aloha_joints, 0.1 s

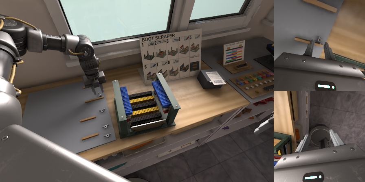R joints 124 46 -119 129 -72 15 16, 422 -306 225, 0 0 -100, -44 -90 0, 68. L joints 98 52 -123 97 -63 2 -1, 498 428 54, 0 0 -100, 72 -70 0, 33. Torso joints 738. Base. Camera 122 29 631, 61 25 -76, 38 -93 0
[1.718, 0.909, -2.154, 1.686, -1.099, 0.043, -0.014, 0.30, 2.156, 0.795, -2.080, 2.255, -1.264, 0.261, 0.281, 0.62, 0.738, 0.000, 0.000, 0.000]

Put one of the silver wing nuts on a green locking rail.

[1.675, 0.896, -2.161, 1.655, -1.058, 0.027, -0.086, 0.30, 2.156, 0.795, -2.080, 2.255, -1.263, 0.261, 0.281, 0.62, 0.738, 0.000, 0.000, 0.000]
